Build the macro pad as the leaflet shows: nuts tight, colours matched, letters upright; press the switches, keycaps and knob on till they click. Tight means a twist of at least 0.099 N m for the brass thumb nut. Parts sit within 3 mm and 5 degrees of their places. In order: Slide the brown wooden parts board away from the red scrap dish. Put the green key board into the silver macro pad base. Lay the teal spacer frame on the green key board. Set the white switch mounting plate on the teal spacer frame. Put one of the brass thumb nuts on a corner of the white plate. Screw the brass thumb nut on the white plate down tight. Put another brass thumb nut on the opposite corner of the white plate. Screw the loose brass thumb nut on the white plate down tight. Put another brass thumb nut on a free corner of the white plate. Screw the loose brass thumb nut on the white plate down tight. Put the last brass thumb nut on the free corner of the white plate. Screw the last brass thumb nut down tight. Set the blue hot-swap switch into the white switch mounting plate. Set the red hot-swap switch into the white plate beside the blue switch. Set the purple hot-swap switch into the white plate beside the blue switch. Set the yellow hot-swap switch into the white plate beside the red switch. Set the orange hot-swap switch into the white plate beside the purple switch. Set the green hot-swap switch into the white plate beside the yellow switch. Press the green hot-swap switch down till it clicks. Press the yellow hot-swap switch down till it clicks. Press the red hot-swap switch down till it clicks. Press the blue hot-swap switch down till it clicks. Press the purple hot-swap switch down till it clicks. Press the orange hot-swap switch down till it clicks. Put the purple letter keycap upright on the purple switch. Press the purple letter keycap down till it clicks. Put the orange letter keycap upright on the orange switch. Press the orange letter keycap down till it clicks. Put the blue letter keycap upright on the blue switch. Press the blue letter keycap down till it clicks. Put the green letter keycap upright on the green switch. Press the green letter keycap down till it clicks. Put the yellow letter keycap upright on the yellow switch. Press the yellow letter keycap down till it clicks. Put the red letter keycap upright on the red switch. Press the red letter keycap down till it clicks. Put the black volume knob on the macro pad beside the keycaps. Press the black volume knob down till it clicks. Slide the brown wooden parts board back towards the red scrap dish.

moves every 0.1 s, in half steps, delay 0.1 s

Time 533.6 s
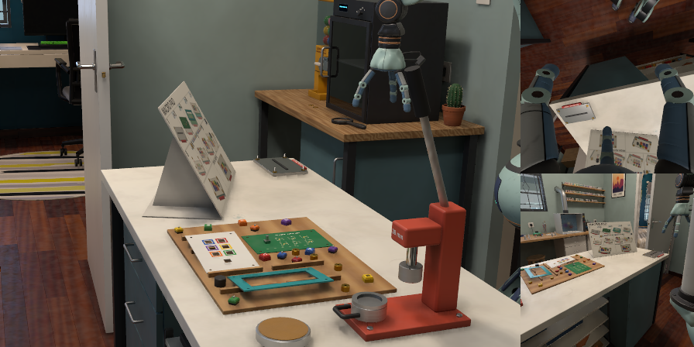C515 R588588775499600500457500410142t500418647i571541647m429541647e654474746

hold
B502501504
B507504516
B513507532
B519510546
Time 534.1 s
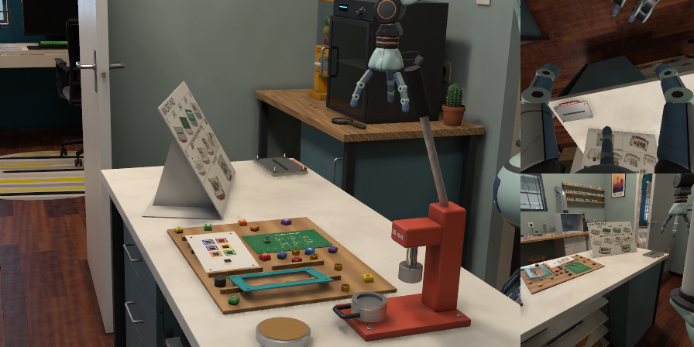C515 R585587772499600500459500409142t500418647i571541647m429541647e652474745

B524513557
B528516567
B530517570
B530518571
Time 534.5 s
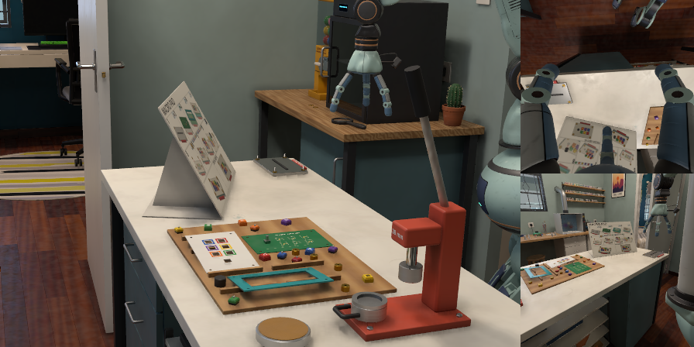C515 R568588753499600500476500403142t500418647i571541647m429541647e640474739

B528517567
B524514560
B520511549
B514508535
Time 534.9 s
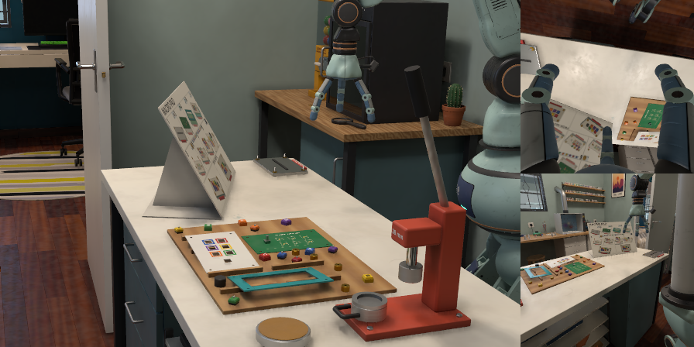C515 R552588730500600500496500400142t500418647i571541647m429541647e625474730

B508504520
hold
B500500501
B501501502
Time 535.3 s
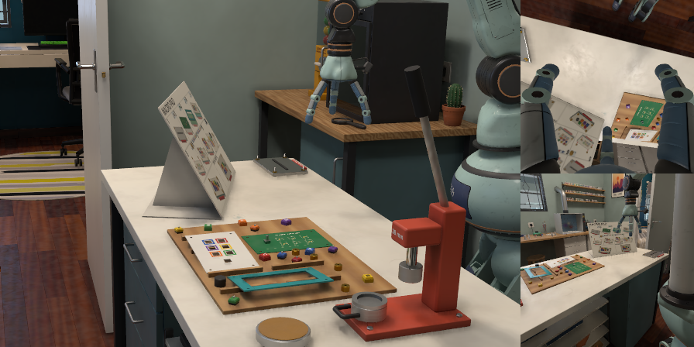C515 R549588723500600500501500400142t500418647i571541647m429541647e621474726

B502501504
B503501506
B503502507
B504502509
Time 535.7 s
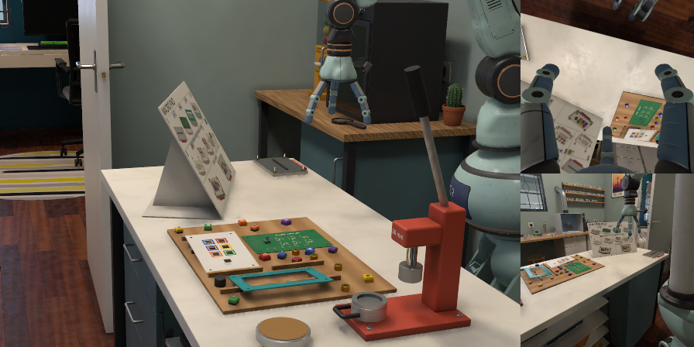C515 R549588721499600500502500400142t500418647i571541647m429541647e620474725

B505502510
B505502511
B505503512
B506503514
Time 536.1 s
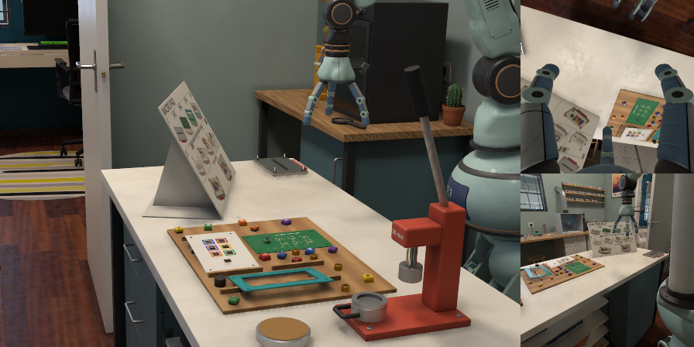C515 R547588717499600500505500400142t500418647i571541647m429541647e619474723

B506503515
B506504515
B507504516
B507504517
